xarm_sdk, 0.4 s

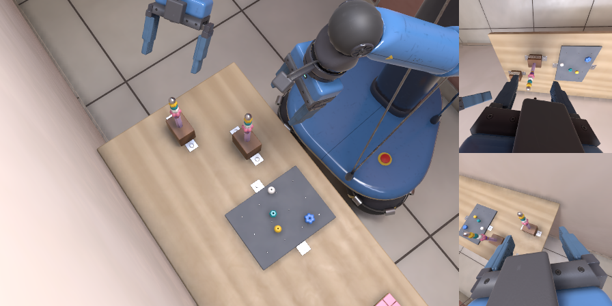R 586 -248 195, 62 30 -72, 43 -90 0, 94. L 488 -28 212, 28 -17 -95, 32 95 -7, 68. Base. Camera 796 181 1002, -19 -25 -95, -76 66 -2
right.set_servo_cartesian([586.3, -247.6, 194.5, 180.0, -43.7, 25.4])
right.set_gripper_position(850)
left.set_servo_cartesian([488.1, -28.0, 211.9, -175.7, 18.5, 162.8])
left.set_gripper_position(611)
base.move(0.0, 0.0, 0.0)

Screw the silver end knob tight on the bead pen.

right.set_servo_cartesian([587.4, -248.5, 193.6, 180.0, -43.6, 25.3])
left.set_servo_cartesian([484.3, -26.4, 211.2, -175.4, 19.5, 162.9])
left.set_gripper_position(849)
base.move(0.0, -0.1, 0.0)
